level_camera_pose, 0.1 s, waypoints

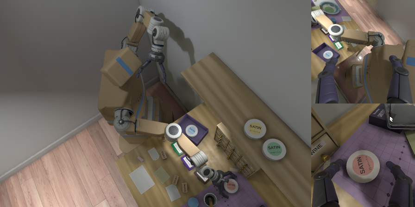R 206 1498 147, 67 68 -30, -46 6 -88, 108, tips 0 -59 146, 0 66 145. L -191 1054 652, -32 71 -63, -94 -34 9, 126, tips 0 75 146, 0 -74 147. Camera 1518, -14 89 42, 99 16 0
R552874287567568470454506412108t500500500i500500500 L452763413468571437406466509126t500500500i500500500

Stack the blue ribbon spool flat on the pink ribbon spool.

R549867289566568469454506412100i500492501
